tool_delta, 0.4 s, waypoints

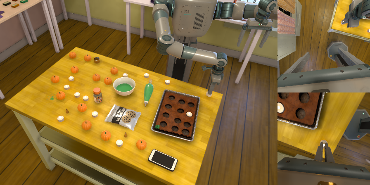R 495 1026 1048, 0 100 -1, 19 1 98, 8. L 713 752 1194, 0 100 0, -100 0 7, 128. Base. Camera 1075, 1 71 71, 100 -2 0

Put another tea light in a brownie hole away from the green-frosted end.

R566435463500500500498 L500501500 B500500500
